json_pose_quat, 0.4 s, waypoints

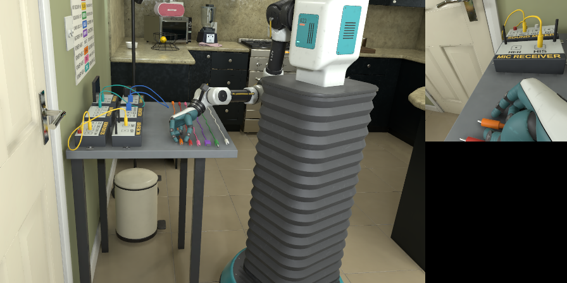R 414 -220 863, 32 66 -68, 90 -44 0, 10, tips 15 30 124, 15 64 125, 7 44 67, -10 41 62, -22 40 55. Base. Camera 1085 909 1338, -55 -76 -34, -82 57 6
{"arm": {"position": [0.414, -0.220, 0.863], "rotation": [0.211, -0.779, -0.484, -0.339], "gripper": 0.010, "thumb": [0.015, 0.030, 0.124], "index": [0.015, 0.064, 0.125], "middle": [0.007, 0.044, 0.067], "ring": [-0.010, 0.041, 0.062], "little": [-0.022, 0.040, 0.055]}, "base": [0.000, 0.000, 0.000]}

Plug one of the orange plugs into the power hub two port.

{"arm": {"position": [0.415, -0.220, 0.871], "thumb": [0.015, 0.029, 0.124], "middle": [0.006, 0.044, 0.070], "ring": [-0.010, 0.041, 0.064], "little": [-0.022, 0.040, 0.058]}}
